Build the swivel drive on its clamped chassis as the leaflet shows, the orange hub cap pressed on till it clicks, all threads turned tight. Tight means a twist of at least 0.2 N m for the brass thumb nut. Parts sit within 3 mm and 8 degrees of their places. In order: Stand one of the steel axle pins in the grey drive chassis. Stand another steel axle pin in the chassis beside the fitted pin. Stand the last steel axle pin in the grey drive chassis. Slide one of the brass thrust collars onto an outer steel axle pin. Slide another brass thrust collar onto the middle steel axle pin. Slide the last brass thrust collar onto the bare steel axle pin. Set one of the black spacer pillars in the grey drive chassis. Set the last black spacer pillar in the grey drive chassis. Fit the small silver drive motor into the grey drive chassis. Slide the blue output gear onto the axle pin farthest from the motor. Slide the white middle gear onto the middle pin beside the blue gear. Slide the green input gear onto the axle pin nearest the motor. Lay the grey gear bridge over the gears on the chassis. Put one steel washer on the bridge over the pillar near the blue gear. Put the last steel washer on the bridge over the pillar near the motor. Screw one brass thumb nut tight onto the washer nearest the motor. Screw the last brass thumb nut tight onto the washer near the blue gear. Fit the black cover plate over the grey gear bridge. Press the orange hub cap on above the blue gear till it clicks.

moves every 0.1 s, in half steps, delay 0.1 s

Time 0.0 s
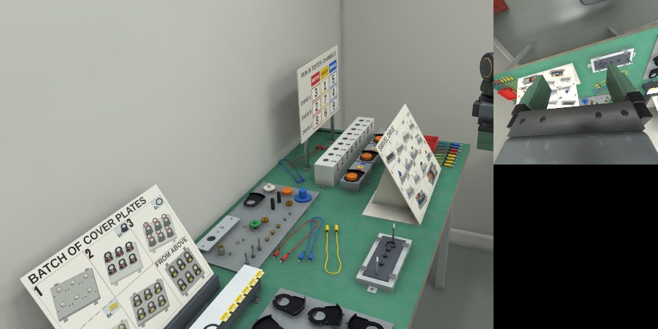C526 R648633517501600500440500420094e652595433

hold
R500496500
R500486500e500486500
R500474500e500472500
R500460500e500460500
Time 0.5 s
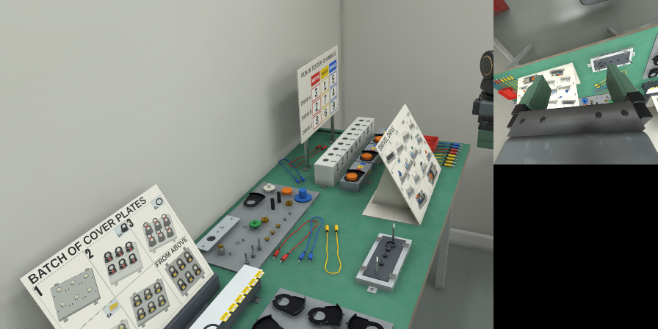C526 R648630517501600500440500420094e652592433

R500452500e500458500
R500448500e500458503
R500454500e499460501
R500458500e500460500
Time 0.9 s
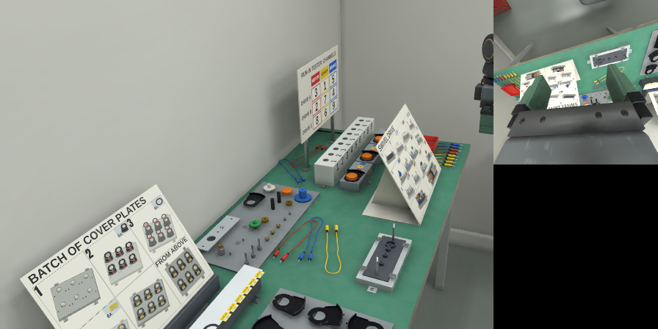C526 R648620517501600500440500420094e652583433

R500460500e500458500
R500458500e500458500
R500458500e500458500
R500460500e500458500
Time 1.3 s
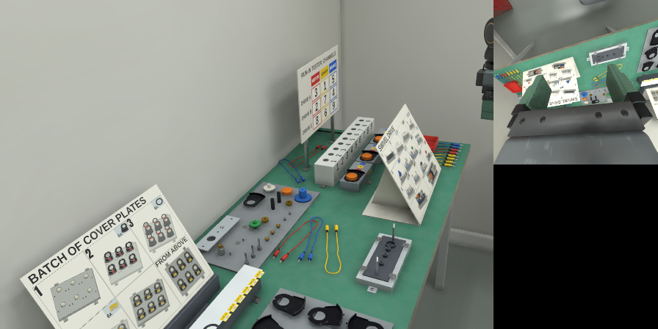C526 R648611517501600500440500420094e652575434

R500460500e500458500
R500460500e500458500
R500458500e500458500
R500458500e500458500
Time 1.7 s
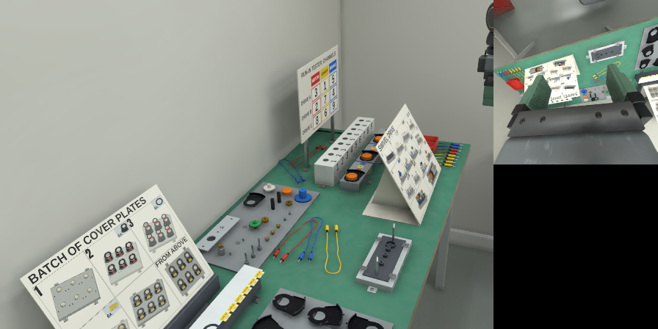C526 R648602517501600500440500420094e652566434

R500462500e500458500
R500472500e500458497
R500484500e500470497
hold
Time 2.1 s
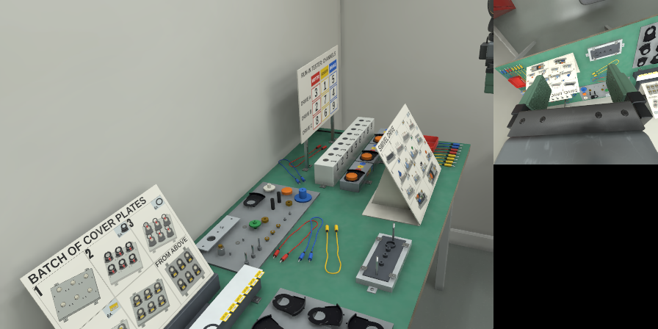C526 R648596517501600500440500420094e652557433

hold
hold
hold
hold
B501500498
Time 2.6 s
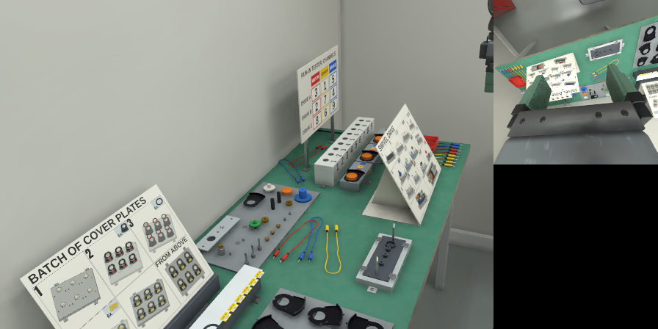C526 R648596517501600500440500420094e652557433

B502500493
B504500484
B507500474
B510500465
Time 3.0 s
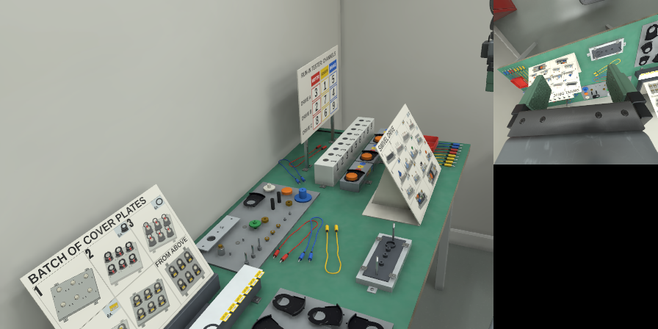C526 R651596518501600500437500423094e651557435

B512500458
R501500501 B515499450
B517499444
B518499438
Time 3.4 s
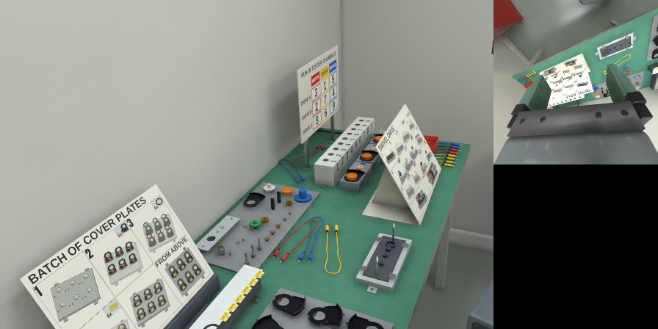C526 R661596523500600500426500432094e650557440

B519499433
B521499428
B523498423
B524498418
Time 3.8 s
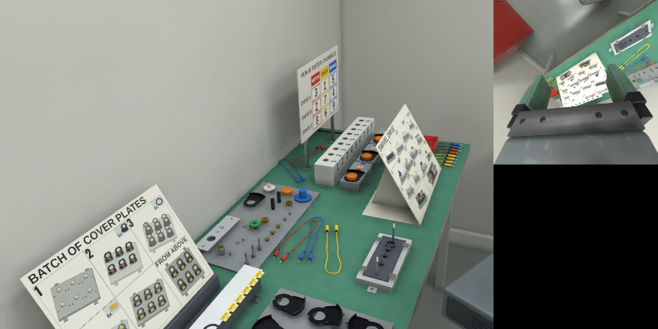C526 R677596527500600500414500449094e649557449

R502500501 B524498417
B525498417
B525498416
B525498416
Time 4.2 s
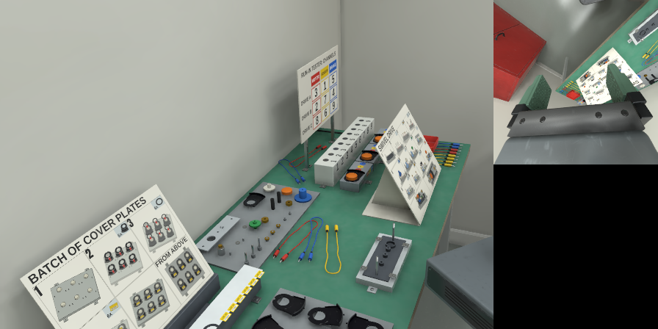C526 R697596528500600499404500472094e650557459

B525498416
B524498419
B523498421
B522498425
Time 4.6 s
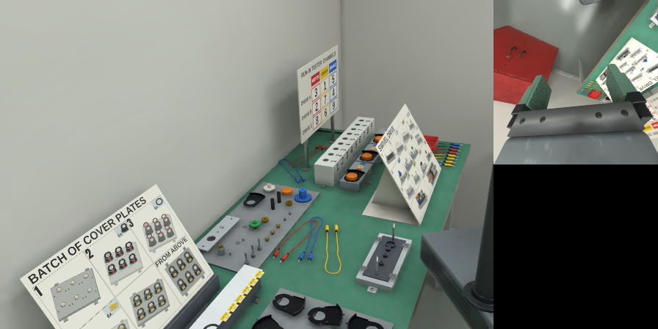C526 R716596524500600499400500496094e654557468

B521498430
B519498436
B517498442
B516499448
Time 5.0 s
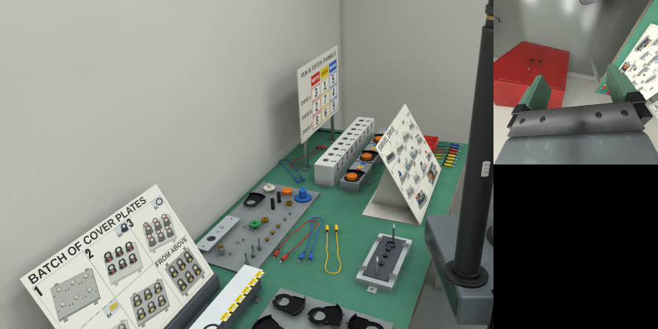C526 R730596517500600499401500516094e658557475

R498498501 B514499455
B511499463
B508499470
B506499478
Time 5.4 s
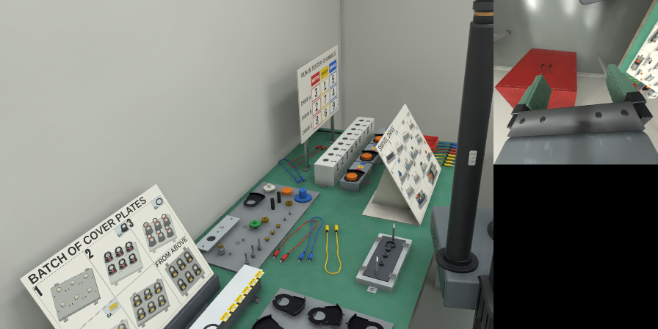C526 R738596512500600499404500527094e661557479

B504499486
R499500503
B501499503
B503499511
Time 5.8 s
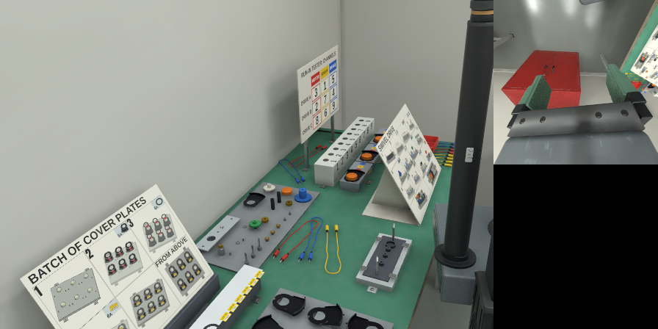C526 R739596512500600499404500529094e662557479

B506499520
B508499530
B510500538
B511500546
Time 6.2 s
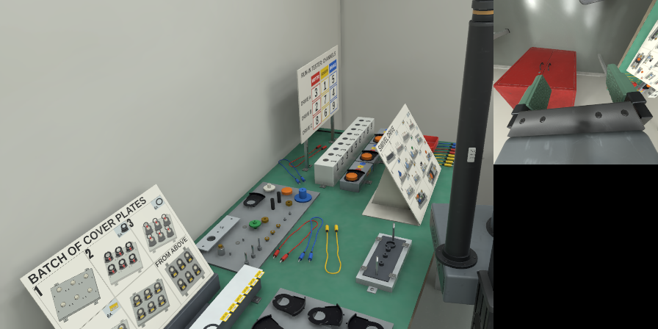C526 R736596521500600499402500522094e661557483

B513500552
B516500558
R499500502 B518500565
B519501573
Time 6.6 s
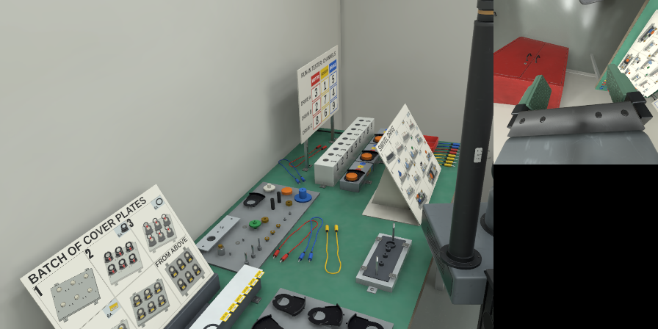C526 R727596540500600499400500507094e659557491

B520501579
B521501582
B523502586
B523502590
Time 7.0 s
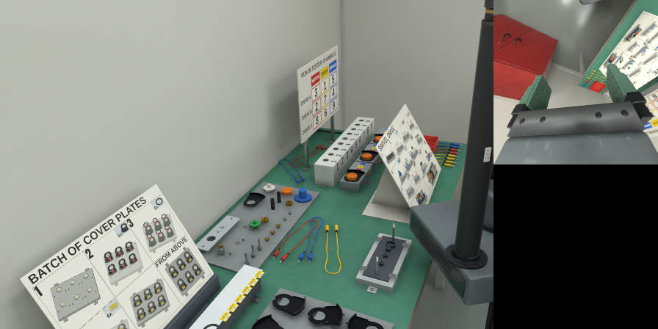C526 R710596564500600499401500485094e654557501

R498500500 B524502591
B524502592
B524502593
B524503592
